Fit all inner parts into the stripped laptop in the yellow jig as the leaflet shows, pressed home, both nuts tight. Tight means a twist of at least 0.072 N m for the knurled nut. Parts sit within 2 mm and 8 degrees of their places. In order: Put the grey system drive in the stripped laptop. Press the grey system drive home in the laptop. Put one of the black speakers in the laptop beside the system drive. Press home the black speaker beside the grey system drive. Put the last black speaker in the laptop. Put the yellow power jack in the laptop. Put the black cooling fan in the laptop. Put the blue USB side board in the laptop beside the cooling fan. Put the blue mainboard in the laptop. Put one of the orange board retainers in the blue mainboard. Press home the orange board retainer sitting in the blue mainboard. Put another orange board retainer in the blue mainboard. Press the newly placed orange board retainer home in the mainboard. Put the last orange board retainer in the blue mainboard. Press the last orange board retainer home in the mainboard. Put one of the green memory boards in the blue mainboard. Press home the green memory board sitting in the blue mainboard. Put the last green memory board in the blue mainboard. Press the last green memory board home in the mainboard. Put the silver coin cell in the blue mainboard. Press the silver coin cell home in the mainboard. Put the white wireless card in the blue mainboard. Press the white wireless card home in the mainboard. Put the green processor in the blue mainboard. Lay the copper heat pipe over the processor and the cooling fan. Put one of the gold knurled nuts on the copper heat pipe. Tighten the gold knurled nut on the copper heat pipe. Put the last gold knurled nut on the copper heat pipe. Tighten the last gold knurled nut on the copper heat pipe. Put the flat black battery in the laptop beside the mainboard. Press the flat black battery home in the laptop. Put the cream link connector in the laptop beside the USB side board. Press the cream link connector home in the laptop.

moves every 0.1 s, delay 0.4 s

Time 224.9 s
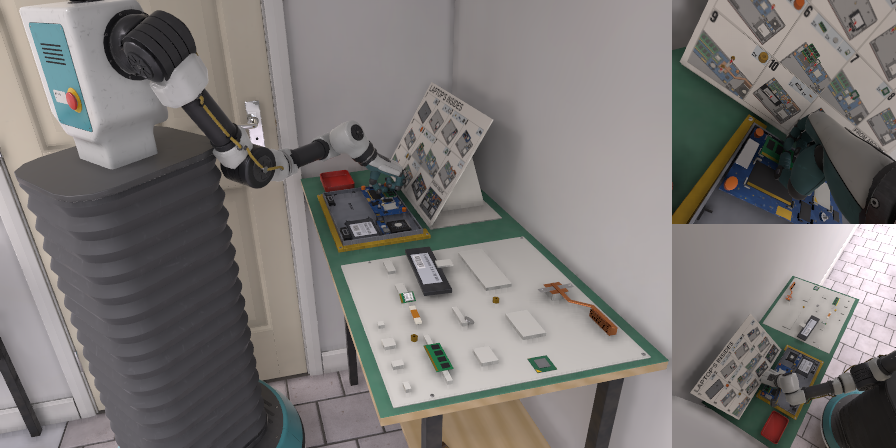C527 R529653597502600503598497518000t518538602i519557604m507544567r490541559l478541554e446601536

R508489453500493500500t499492502i499507500l500499503
R510496447500492500500t500497500l500500501
R509499451499492500500
R507499460499493500500
R504498475500496500500
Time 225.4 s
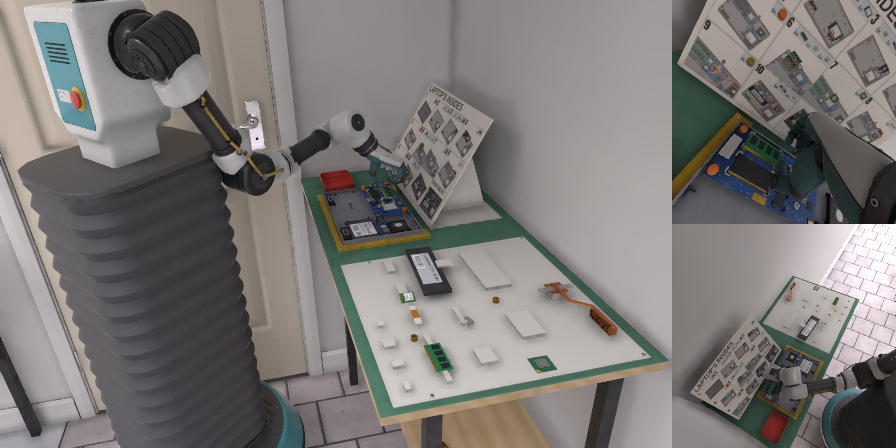C527 R530644586500600501597499524019t517523607i517572607m507543573r490540566l479539559e446606524

R502498485500498500500
R500498494500499500500
R500499498
hold
hold
